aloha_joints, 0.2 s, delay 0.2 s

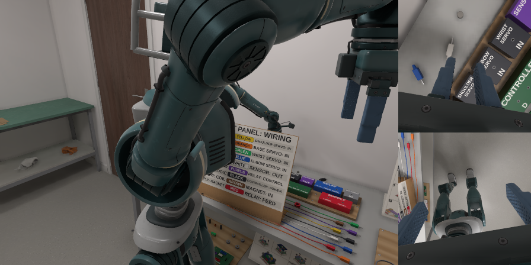R joints 150 28 -118 88 -39 99 -129, 392 -137 556, 0 0 -100, 0 -100 0, 110. L joints 64 100 -100 84 -68 36 -29, 317 641 111, 36 0 -93, 0 -100 1, 27. Torso joints 487. Base. Camera 256 -607 701, -28 89 -37, 95 30 0
[1.111, 1.748, -1.744, 1.459, -1.180, 0.631, -0.502, 0.25, 2.623, 0.486, -2.052, 1.540, -0.689, 1.725, -2.250, 1.00, 0.487, 0.000, 0.000, 0.000]

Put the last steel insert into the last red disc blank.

[1.089, 1.403, -1.780, 1.010, -0.951, 0.697, -0.769, 0.25, 2.624, 0.487, -2.052, 1.541, -0.688, 1.725, -2.249, 1.00, 0.487, 0.000, 0.000, 0.000]
